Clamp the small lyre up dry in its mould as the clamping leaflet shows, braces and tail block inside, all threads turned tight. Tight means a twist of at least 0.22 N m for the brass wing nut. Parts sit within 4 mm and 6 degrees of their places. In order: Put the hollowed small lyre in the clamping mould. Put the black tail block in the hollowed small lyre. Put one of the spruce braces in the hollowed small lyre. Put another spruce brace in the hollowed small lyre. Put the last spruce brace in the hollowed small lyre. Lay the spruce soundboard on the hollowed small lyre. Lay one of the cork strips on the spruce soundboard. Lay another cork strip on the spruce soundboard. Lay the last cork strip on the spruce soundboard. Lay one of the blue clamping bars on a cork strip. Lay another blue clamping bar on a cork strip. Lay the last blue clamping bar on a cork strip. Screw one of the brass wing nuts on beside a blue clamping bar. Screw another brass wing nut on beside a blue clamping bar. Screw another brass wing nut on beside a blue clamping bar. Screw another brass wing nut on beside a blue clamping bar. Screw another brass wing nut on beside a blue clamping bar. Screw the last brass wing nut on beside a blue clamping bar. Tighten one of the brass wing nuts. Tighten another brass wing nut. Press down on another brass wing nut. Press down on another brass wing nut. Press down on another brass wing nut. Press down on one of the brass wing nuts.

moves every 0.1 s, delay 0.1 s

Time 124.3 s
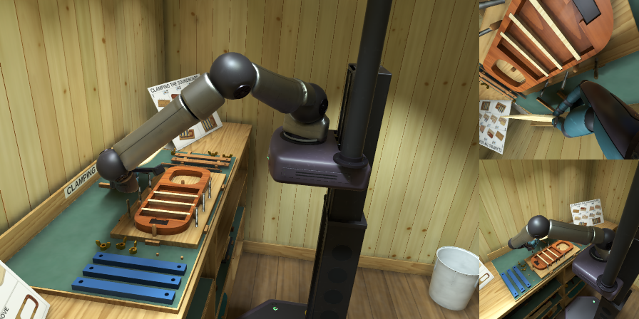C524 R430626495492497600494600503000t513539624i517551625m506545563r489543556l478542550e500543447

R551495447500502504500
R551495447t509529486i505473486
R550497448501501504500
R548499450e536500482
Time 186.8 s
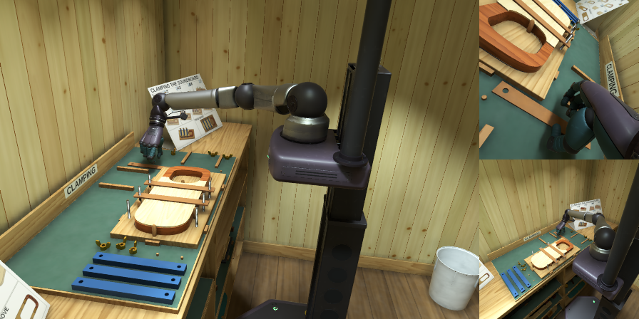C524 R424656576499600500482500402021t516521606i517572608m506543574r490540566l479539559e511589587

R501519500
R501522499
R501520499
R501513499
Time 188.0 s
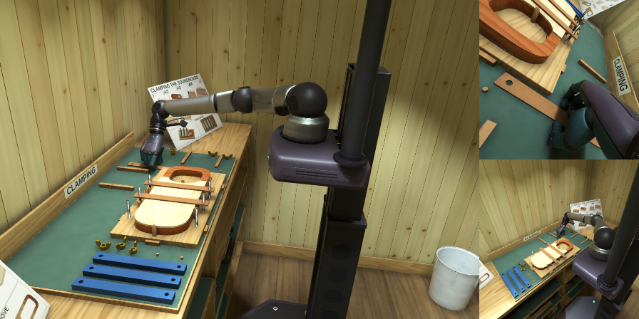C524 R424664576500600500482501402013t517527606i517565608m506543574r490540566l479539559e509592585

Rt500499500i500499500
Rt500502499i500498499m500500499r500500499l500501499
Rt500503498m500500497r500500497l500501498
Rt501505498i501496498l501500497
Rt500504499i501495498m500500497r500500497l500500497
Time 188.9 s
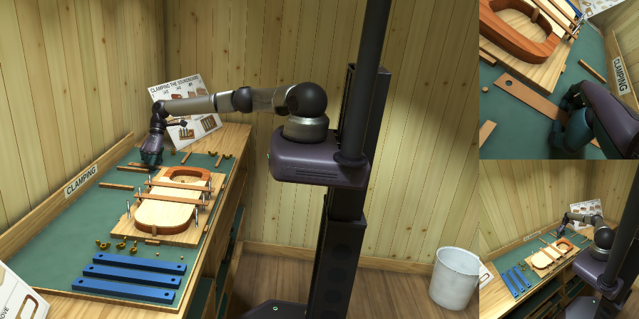C524 R424663576500600500482501402011t517528607i518565608m506544568r490540560l479540555e509592585

R501499499t500506497i501492496m500500497r500501498l500501498
R501497499
R501494499m500500497r499501498l500501498
R501486499e502497502
R501477499e503493504
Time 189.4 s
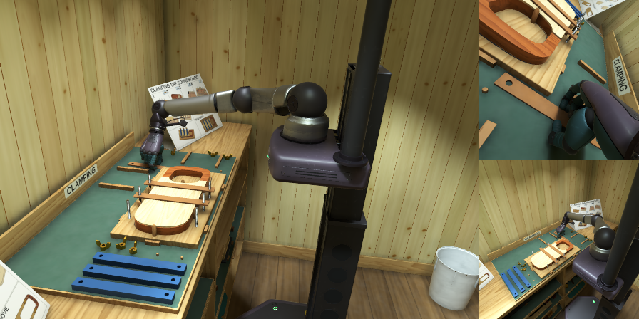C524 R424663576501600500482501402011t517528607i517565608m506544565r490541558l479541552e510592585

R502464495m500501499r500501499l500500499e506486507
R504455489e508481509
R508453474
R513458458500499499500
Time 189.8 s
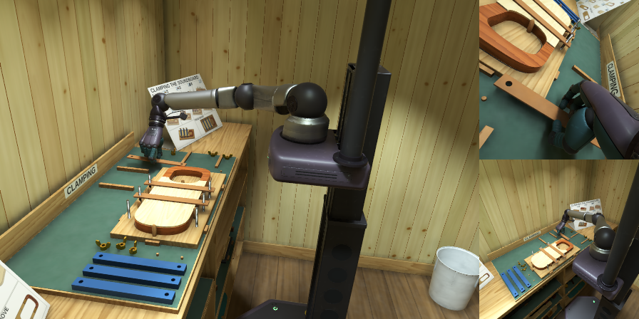C524 R425652575500600501482501402012t517528607i517565608m506544563r490542557l478541551e513587588

R517470443
R520480435e513493508
R521489431
R521492429
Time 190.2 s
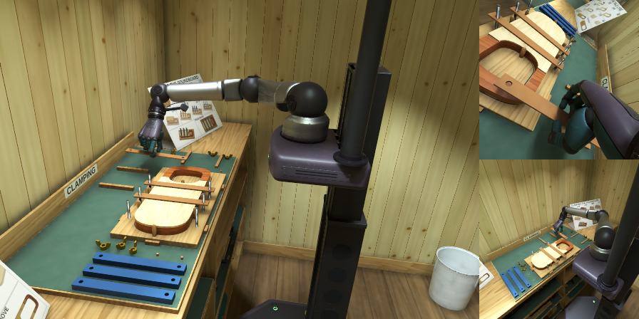C524 R429643558501600501483501402012t517528607i517565608m506545563r490542556l478541551e517583591

R521494429499499499500e501496501
R521494429e497497499
R522495429e493497497
R522495429e489496495
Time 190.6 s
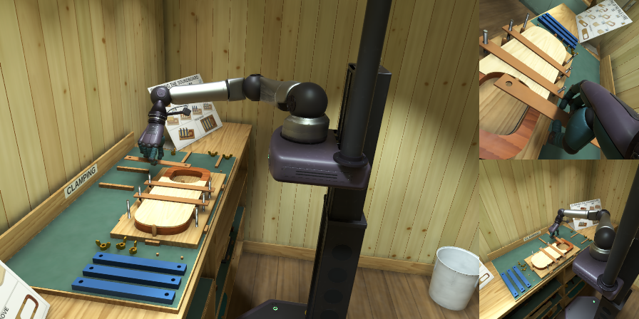C524 R434641535502600501483501401012t517528607i517565608m506545563r490542556l478541551e517582591

R522495429e485494493
R521495429e481492491
R521494429499499499500e475492487
R521495430e473492485
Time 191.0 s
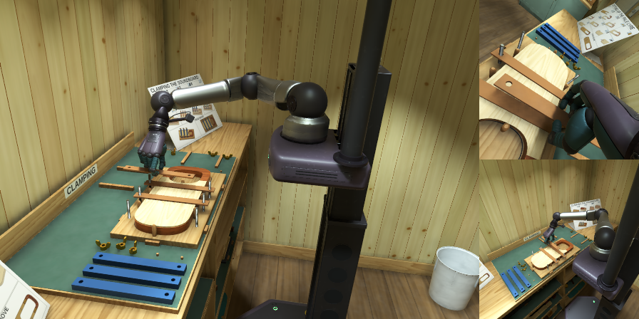C524 R440639513502600501484501401012t517528607i517565608m506545563r490542556l478541551e512579589

R521495431e470491482
R521495433e469491479
R519497438e470492479
R517498446500499500500e471493478
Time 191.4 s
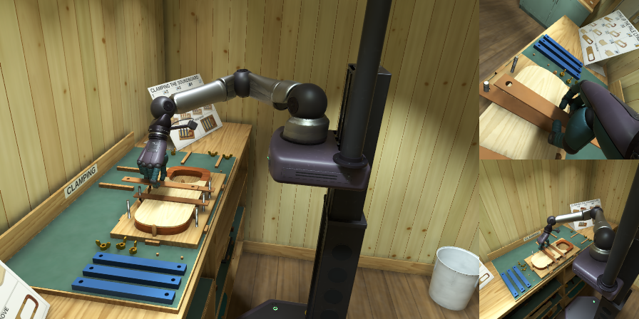C524 R446638491504600500484501401012t517528607i517565608m506545563r490542556l478541551e502576583

R513504458
R510507470
R506506482499500500500
R504504491
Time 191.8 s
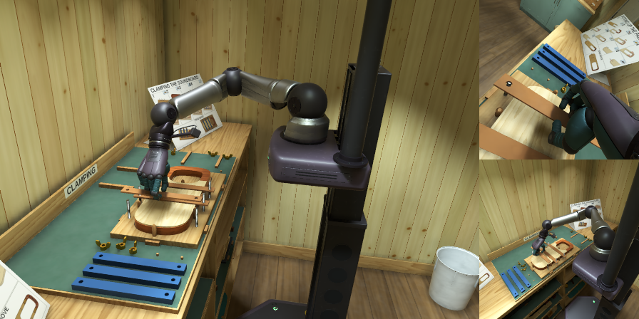C524 R449639478504600501485501401012t517528607i517565608m506545563r490542556l478541551e496575578

hold
hold
hold
hold
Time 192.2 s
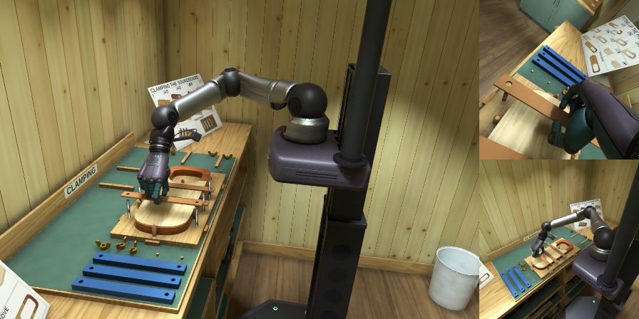C524 R449640476504600500485500401012t517528607i517565608m506545563r490542556l478541551e495575578

hold
R502499501
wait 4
R501502501501500499500
R500505501502499499500
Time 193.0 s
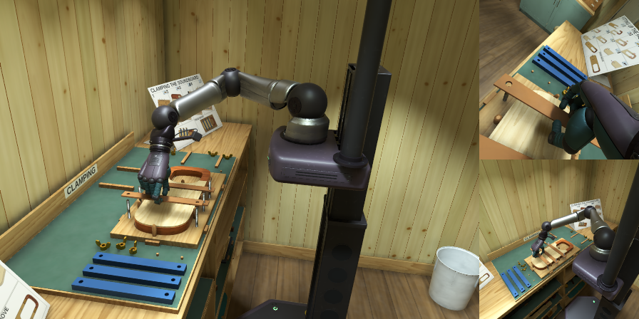C524 R450640477504600500485500401012t517528607i517565608m506545563r490542556l478541551e495575578

R500506500
R500506499
R501505498
R501504498
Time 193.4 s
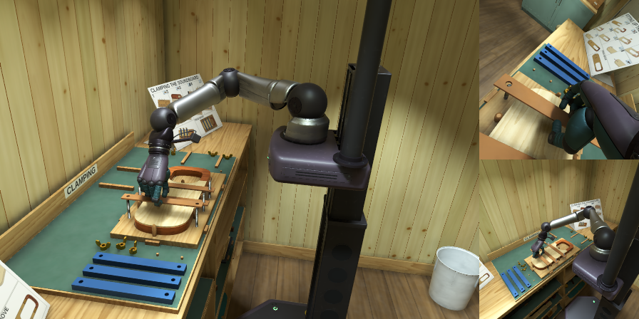C524 R449642477505600501486502401012t517528607i517565608m506545563r490542556l478541551e494575577

R500504498
R500504498
hold
R501503499
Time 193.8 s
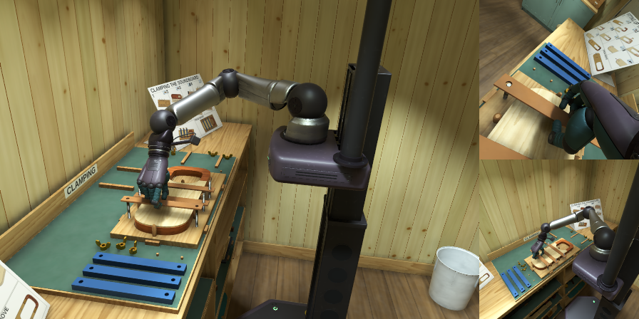C524 R449644476505600501486502401012t517528607i517565608m506545563r490542556l478541551e494576576

R501503500
R501503500
R501502501
hold
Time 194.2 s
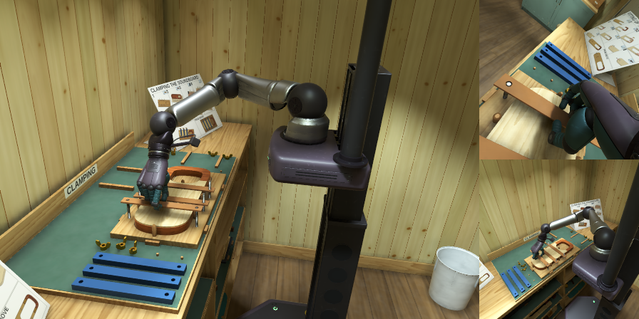C524 R449645476505600501486502401012t517528607i517565608m506545563r490542556l478541551e494576576

hold
hold
R501504500
R501509499
R501512499e499510498
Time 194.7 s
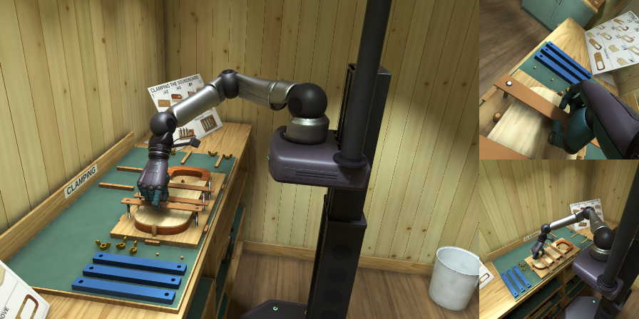C524 R449646476505600501486502401012t517528607i517565608m506545563r490542556l478541551e494577576

R501513499
R502513500
R502513500
R502510500
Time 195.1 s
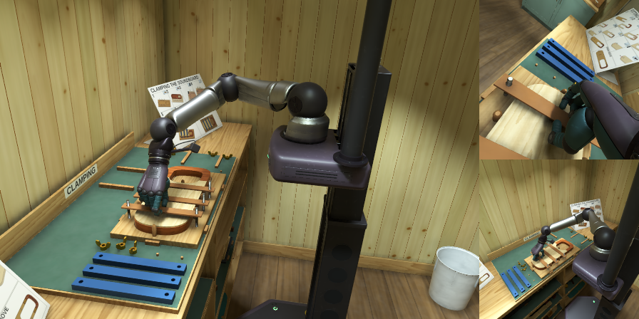C524 R449650476505600501486502401012t517528607i517565608m506545563r490542556l478541551e493580576

R501507500t500505498i501493497r500501499
Rt500502499i500498499r500501500
Rt500499500i500501500r500499500
Rt500496500i500503500r500499500
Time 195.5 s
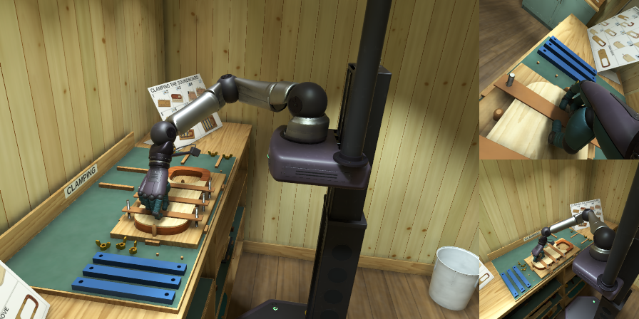C524 R449652476505600501486502401012t518528607i517565608m506545563r490542556l478541551e493581576

Rt499494501i499505500
Rt499493500i499507500m500499505r500499504l500500503
Rt499497500m500500506l500499503
Rt500499499i500504500m500500506r500499507l501498506
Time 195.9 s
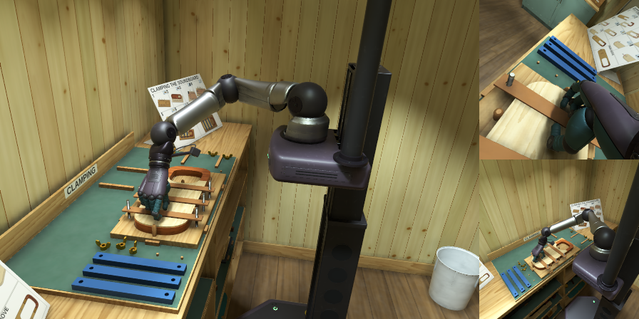C524 R449652476505600501486502401022t517521607i517571608m506544567r490541559l478541553e493581576

Rm500500506
Ri500502500r500500504l500500503
Rm500500503r500500502l500500502
Rr500500502l500500502
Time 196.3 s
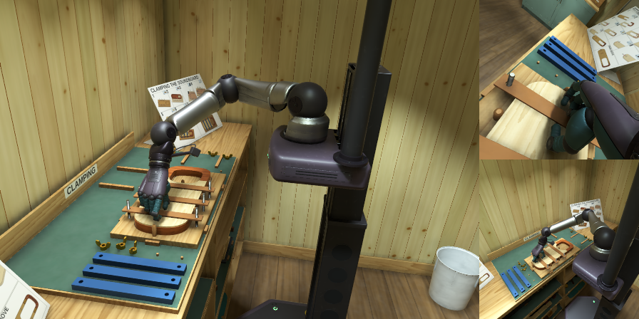C524 R449652476505600501486502401023t517521606i517574608m506544573r490540565l478539559e493581576

Rm500500501
Ri499500500
Ri500499500
R501498500i500499500
R501488498500500501500
R500478495
R500471489499500502500e495487496
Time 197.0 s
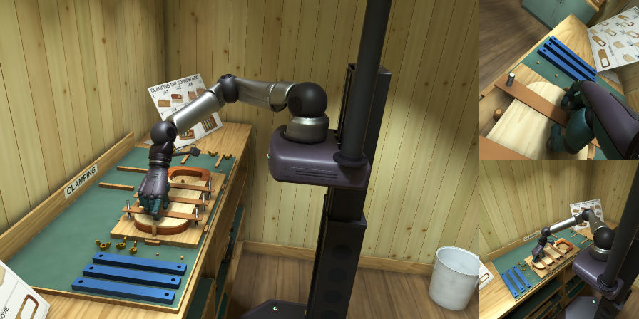C524 R449650476505600501486502401022t517521606i517573608m506544574r490540566l478539559e493579576

R500471484499501502500e493488494
R500479486499501502500e493491493
R500488491
hold
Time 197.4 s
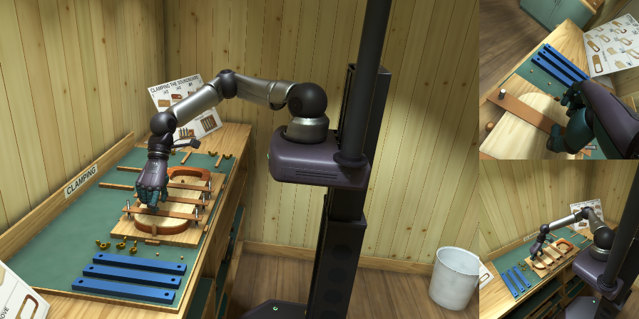C524 R449642471503600501485501401022t517521606i517573608m506544574r490540566l478539559e491575574

hold
hold
hold
Rt500499504i500503506m500500504
Rt501490513i501513515m499505523
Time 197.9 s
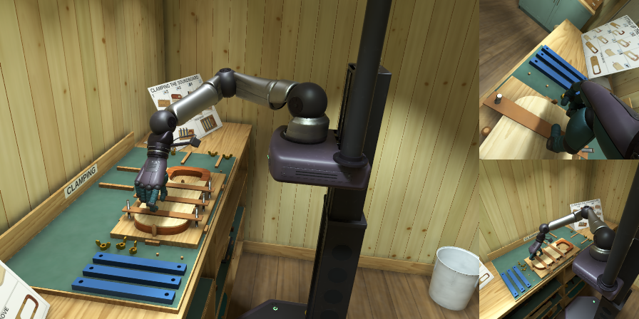C524 R448642471502600501485501401023t517521607i516574609m506544575r490540566l478539559e491575574

Rt500478517i503525516m498528544
Rt500471512i504524510m498554544
Rt500477504i506517502m499551526
Rt498488499i505508499m503536506
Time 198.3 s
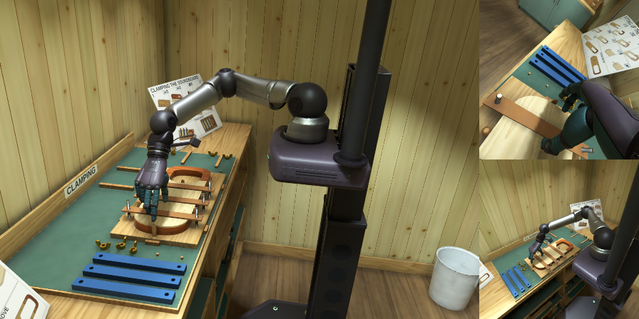C524 R449642471502600500485501401090t517492624i521603625m504590626r490540566l478539559e491575574

Ri503503499m502516500
hold
hold
R499500486t499506501i500496501m500497500
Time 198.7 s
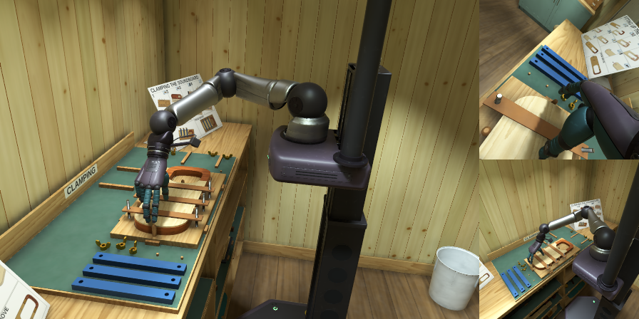C524 R448642471502600500485501401096t515488623i524606624m506606626r490540566l478539559e491575574

R498500471t500516501i500485501m500488499
R496500453t500516501i500485501m500489500e470497465
R494500442500500501500t500512500i500489500m500488500e465497455
R494500434t500513500i500489500m500488500e463499447
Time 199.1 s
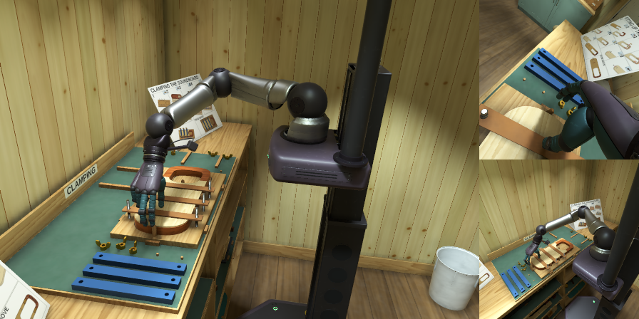C524 R447642460502600501485501401072t515505624i523590626m506594625r490540566l478539559e483574566

R493500430t500514500i500489500m500488500e464498442
R493500429t500514500i500489500m501488500e467499438
R493500428499500502500t500509500i500489500m501488500e471500436
R493500429t500502500i500495500m500489500
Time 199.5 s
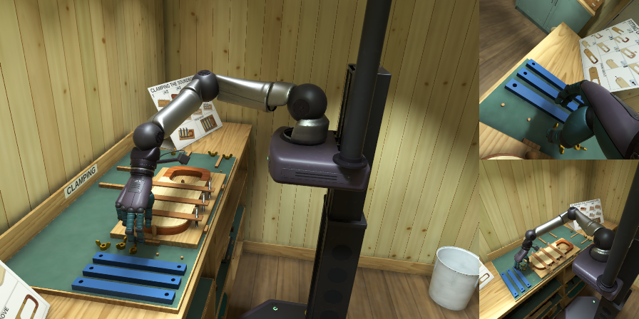C524 R443642438502600501485501401042t515520624i523576626m507578625r490540566l478539559e472574547

R494501431t500502500i500495500m500495500
R494504436t500500499m500499500
R495508444t500506499i500495499m500499499r500500499l500500499
R497515458t500501500i500498500m500498500r499500500l501500500e494517457
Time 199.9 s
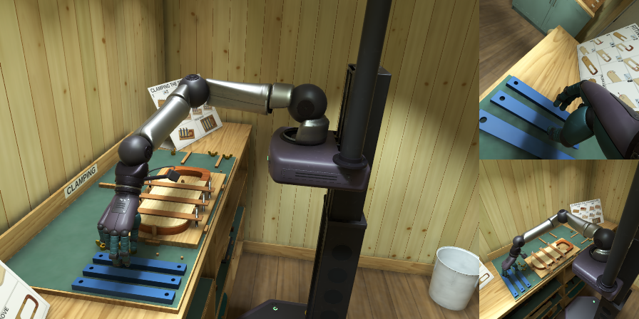C524 R440644417501600500485501401035t515522624i523571625m506573625r490540566l478539559e466574527

R499520474t500505499i500497499m500496499r500500499l501500499e498519474
R500518487t500498500i500502500m500500501r500500501l500500501e499515485
Rm500501500e500507494
R501504499500500501500t500497501
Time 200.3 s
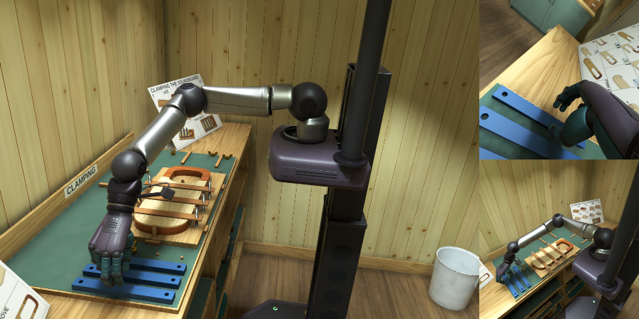C524 R439650410501600500485500401032t515523624i523571625m506571625r490540566l479539559e465578520

Rt500499501
hold
hold
R502510501e501510500
R502519501
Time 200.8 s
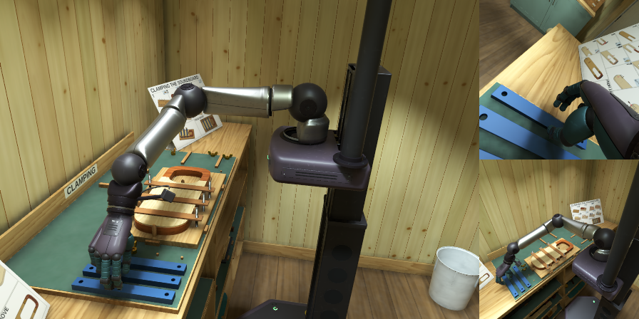C524 R439650410500600500485500401034t515522625i523571625m506572625r490540566l478539560e465578520

R502524501
R502521501
R501513501
hold
